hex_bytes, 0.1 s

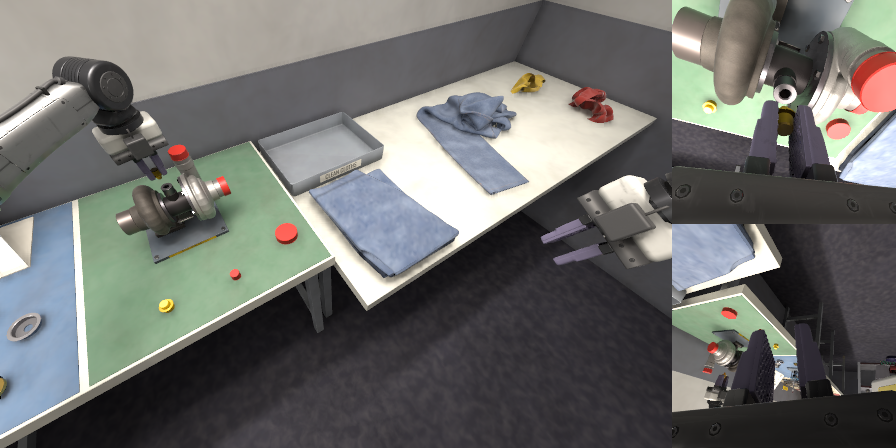R 315 315 206, -45 89 11, 26 25 -93, 21. L -383 374 439, 0 100 0, 74 0 68, 14. Base. Head 0 52. Camera 596, 0 79 62, 100 0 0

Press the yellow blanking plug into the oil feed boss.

800800800800800800C697FF802848800800800FF6800800800800800
